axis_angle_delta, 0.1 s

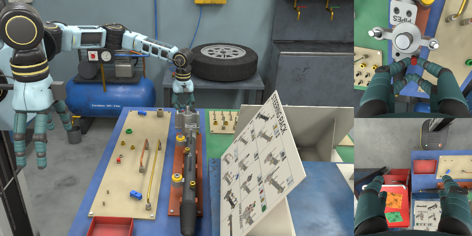R 308 -361 411, 0 0 -100, 0 100 0, 112, tips 19 -66 131, 19 66 131, -19 66 131, -19 -66 131. L 541 367 124, 0 0 -100, -98 -18 0, 8, tips 19 14 130, 19 -11 131, -19 -7 128, -19 4 128. Base. Camera 594 -893 757, -5 88 -47, 100 6 0

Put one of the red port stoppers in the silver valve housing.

right position: 0.0 0.0 0.0
left position: 0.1 0.0 -0.2; gripper: 0.0; thumb: 0.0 -1.1 -0.4; index: 0.0 1.9 -0.9; middle: 0.0 1.3 -0.7; ring: 0.0 -1.3 -0.7
